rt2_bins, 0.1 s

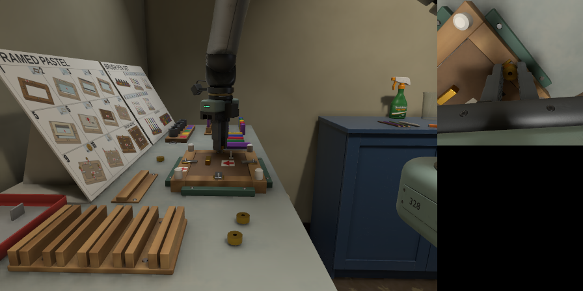R 405 -408 44, 0 0 -100, -56 -83 0, 18. Base. Camera 392 326 219, 2 -97 -23, -100 -2 0

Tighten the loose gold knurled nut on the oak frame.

0 128 128 128 128 128 106 254 128 128 128
